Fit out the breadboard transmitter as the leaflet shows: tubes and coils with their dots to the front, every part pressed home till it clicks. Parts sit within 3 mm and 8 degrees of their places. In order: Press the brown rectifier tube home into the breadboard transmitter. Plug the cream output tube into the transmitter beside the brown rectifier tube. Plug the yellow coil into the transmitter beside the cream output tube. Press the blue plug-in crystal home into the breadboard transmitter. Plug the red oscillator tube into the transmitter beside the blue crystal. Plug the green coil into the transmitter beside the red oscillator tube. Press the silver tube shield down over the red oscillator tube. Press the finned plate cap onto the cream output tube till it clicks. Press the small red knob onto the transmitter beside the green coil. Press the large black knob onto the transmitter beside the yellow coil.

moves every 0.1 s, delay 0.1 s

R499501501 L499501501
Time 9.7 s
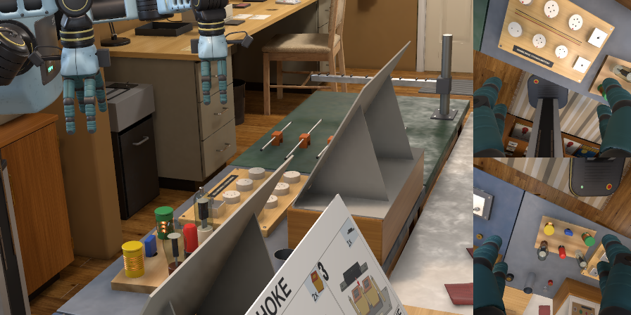C520 R424599595500600500499500600112t519434631i519566631m481566631r481434631e350549577 L481614684500600500501500400112t519566631i519434631m481434631r481566631e442573749

R499502499
R502506492501499499500e501506497
R507514479502498497500e501514493
R512526465502496496500e503525488
R514539453501495497500e506531485
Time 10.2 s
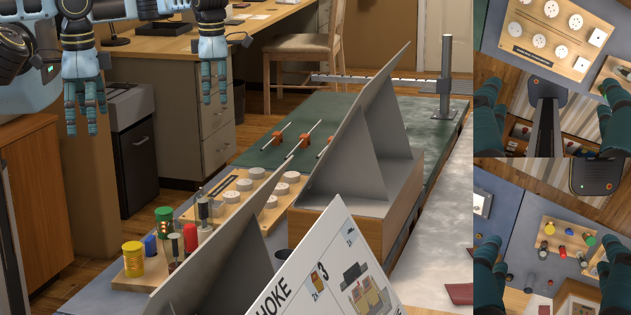C520 R426601591501600502498498600112t519434631i519566631m481566631r481434631e350553575 L481614684500600500501500400112t519566631i519434631m481434631r481566631e442573749

R514551448500492498500e509536484
R511558449498491500500e511536485
R507557456497490502500e513534487
R503548467496491503500e510525491 L498500502
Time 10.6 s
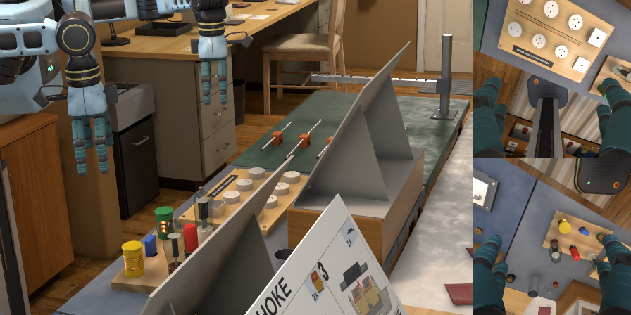C520 R431617575503600504489496599112t519434631i519566631m481566631r481434631e353564570 L481614683500600500501500400112t519566631i519434631m481434631r481566631e442573749

R500533480496493502500e509518494
R499518490e505510497
Re501503499
hold
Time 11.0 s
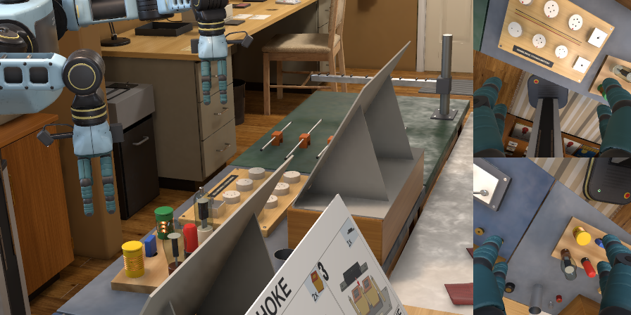C520 R431627568500600501482499598112t519434631i519566631m481566631r481434631e354568569 L481614684500600500501500400112t519566631i519434631m481434631r481566631e442573749

R499501501499500500500
hold
hold
B502504500
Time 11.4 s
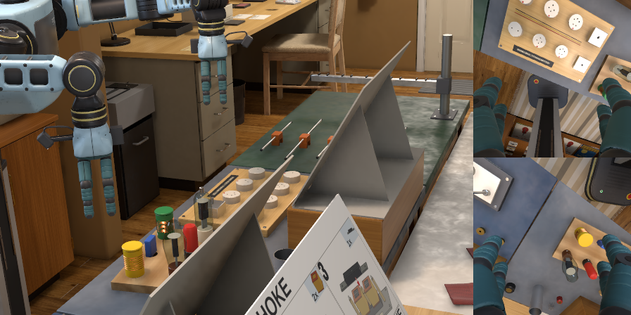C520 R431628567500600500482500598112t519434631i519566631m481566631r481434631e355568569 L481614684500600500501500400112t519566631i519434631m481434631r481566631e442573749

B507515501
B514528501
B520540502
B525548502
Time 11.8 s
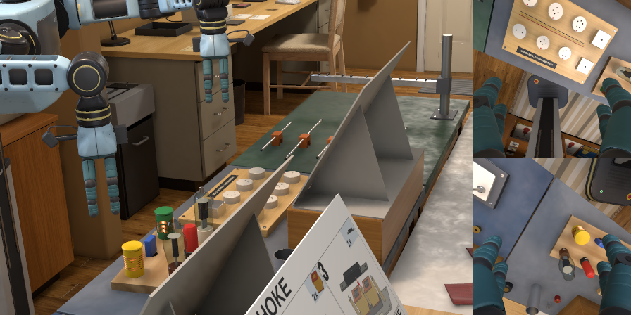C520 R435628574500600501482499598112t519434631i519566631m481566631r481434631e360568579 L484614691500600501501501400112t519566631i519434631m481434631r481566631e447573760

B527554502
B528555502
B526552502
B523545502
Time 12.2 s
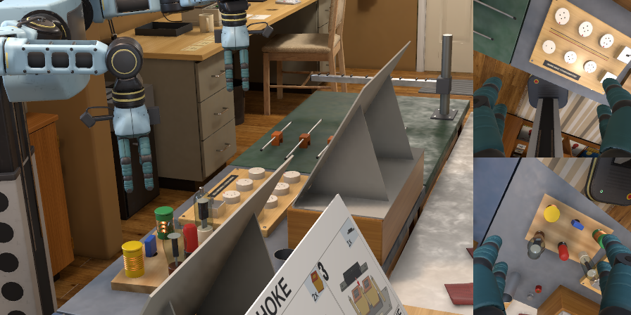C520 R448627599500600500481500598112t519434631i519566631m481566631r481434631e372568602 L496614716500600500502500400112t519566631i519434631m481434631r481566631e458573783

B518535502
B512523501
B505511501
hold
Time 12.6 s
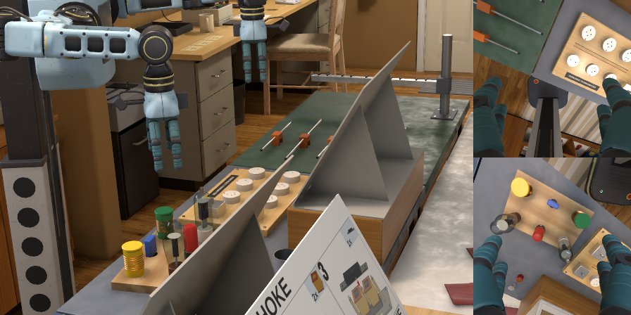C520 R457627616499600499481501598112t519434631i519566631m481566631r481434631e374567614 L505616733499600499503499400112t519566631i519434631m481434631r481566631e463572792

hold
hold
hold
hold
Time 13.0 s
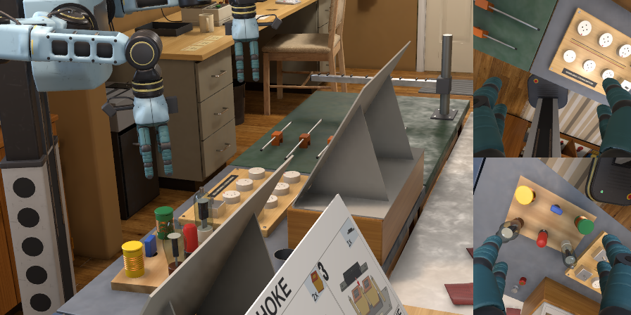C520 R452628610501600501481499598112t519434631i519566631m481566631r481434631e374567613 L499613727501600501502501400112t519566631i519434631m481434631r481566631e462572792

hold
hold
hold
hold
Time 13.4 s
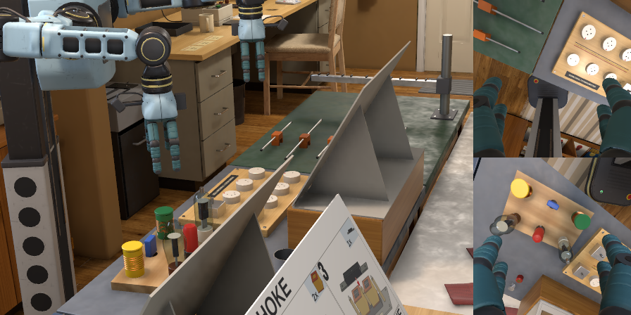C520 R455627614500600500481500598112t519434631i519566631m481566631r481434631e374567614 L502615730500600500503500400112t519566631i519434631m481434631r481566631e462572793

hold
hold
hold
hold
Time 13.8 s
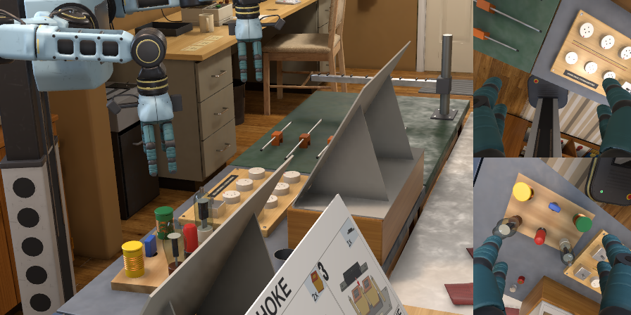C520 R454627613500600500481500598112t519434631i519566631m481566631r481434631e374567613 L502614730500600500502500400112t519566631i519434631m481434631r481566631e462572793

R498504492500499500500t500512500i500488500m500488500r500512500 L492500506
R500508485500498500500 L487500514
R504513475500496500500t500511500i500489500m500489500r500511500 L481501527
R507517466500494500500t500510499i500490499m500490499r500510499 L475501539
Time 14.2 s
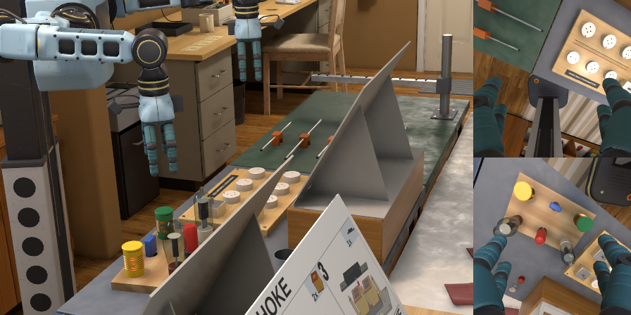C520 R454628610500600500480500598095t519445631i519556632m481556632r481444632e375567613 L500614732500600500502500400112t519566631i519434631m481434631r481566631e462573798

R509521456500492500500t500511500i500489500m500489500r500511500 L469501550
R510525450500491500500t500511500i500489500m500489500r500511500 L464500557
R510524450500491499500t500512500i500488500m500489500r500511500 L460500560
R508523455499492499500t500512500i500489500m500489500r500511500 L459500561
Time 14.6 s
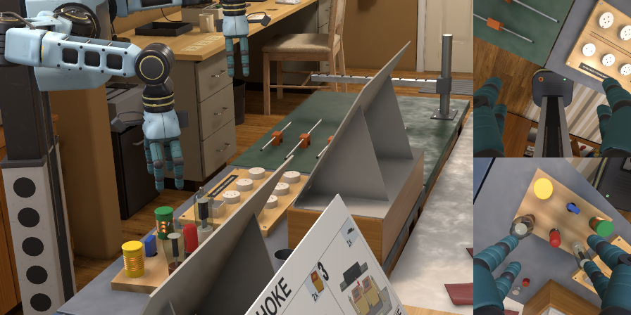C520 R458634597500600501471499596072t519456631i519545631m481545631r481455631e382569611 L491614748501600499502499400112t519566631i519434631m481434631r481566631e459575818

R506518464499493499500t500512500i500489500m500489500r500511500 L459500561
R504513474t500505500i500490500m500489500r500511500 L459500562
R502508484499497500500t500504500i500495500m500495500r500505500 L459501562
Rt500501500i500499500m500499500r500501500 L459501562
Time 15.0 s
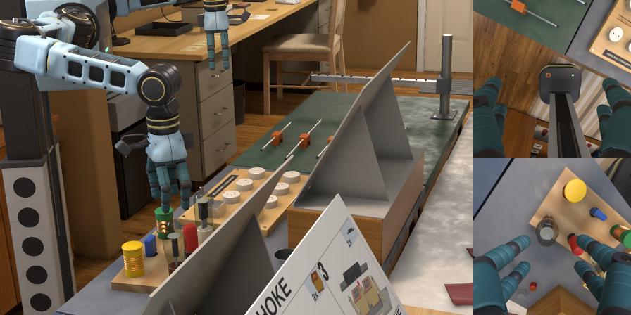C520 R460639586500600501465499594049t519468631i519533631m481533631r481467631e387571610 L478614768501600499502499400112t519566631i519434631m481434631r481566631e448576839

Rt500509498i500489498m500489498r500511498 L459500562
Rt500501500i500498500m500498500r500502500 L460500562
Rt500508498i500486497m500486497r500514497 L460500562
Rt500497500i500502500m500503500r500497500 L459500561
